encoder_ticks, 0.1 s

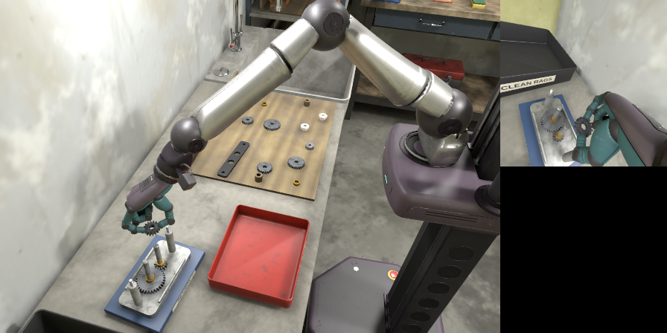R joints -5 57 32 70 -26 23 10, 666 323 1003, -8 15 -98, 87 49 0, 16, tips 16 24 106, 18 66 108, 7 44 68, -10 41 60, -22 41 54. Torso joints 771. Base. Camera 357 810 1697, 13 -72 -68, -98 -20 1
1989,2701,2409,2842,1750,2306,2166,16,16,24,106,18,66,108,7,44,68,-10,41,60,-22,41,54,771,0,0,2048

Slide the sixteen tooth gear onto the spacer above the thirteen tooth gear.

1969,2698,2395,2847,1749,2296,2185,13,16,25,106,18,62,106,7,44,68,-10,40,61,-21,40,54,771,0,0,2048
